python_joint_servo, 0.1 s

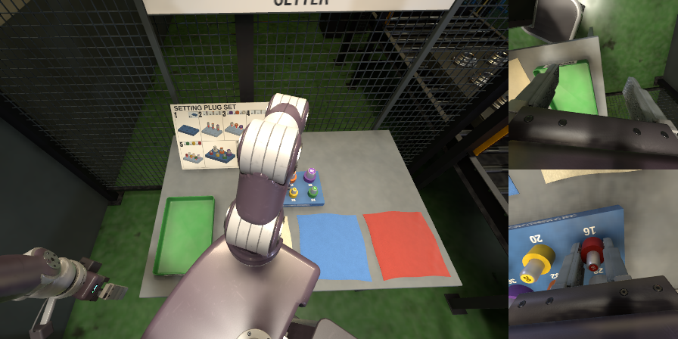R joints 76 30 69 76 4 4 -25, 134 -469 46, 1 -1 -100, 82 57 0, 30. L joints -19 16 16 128 0 19 -55, 331 96 262, 1 0 -100, 96 26 1, 94. Torso joints 887. Base. Head -57 57. Camera -21 -61 899, 29 -45 -84, -84 -54 0
right.servo_j([1.318, 0.532, 1.201, 1.335, 0.074, 0.063, -0.430])
right.gripper.move(0.030)
left.servo_j([-0.329, 0.285, 0.281, 2.229, -0.008, 0.337, -0.967])
left.gripper.move(0.094)
torso.move(0.887)
base.move(0.000, 0.000, 0.000)
head.move(-1.001, 1.000)

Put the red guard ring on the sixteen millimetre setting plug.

right.servo_j([1.318, 0.534, 1.199, 1.336, 0.071, 0.065, -0.426])
right.gripper.move(0.051)
